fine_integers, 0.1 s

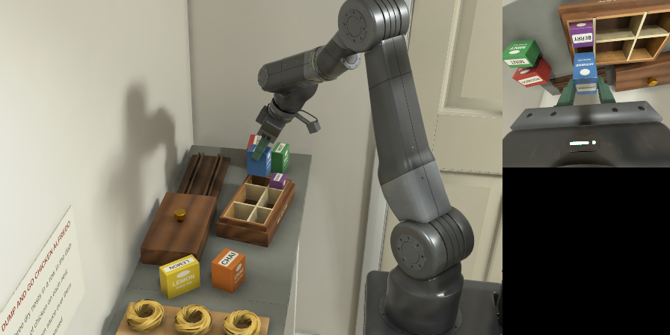R 453 -403 145, 41 -7 -91, 18 98 0, 39. Base. Camera 236 1139 1051, 13 -84 -52, -99 -16 0
45283,-40343,14510,2418,27032,-501,3896,0,0,0

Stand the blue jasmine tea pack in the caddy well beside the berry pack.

45202,-40368,13332,2407,27033,-502,3565,-3,14,0
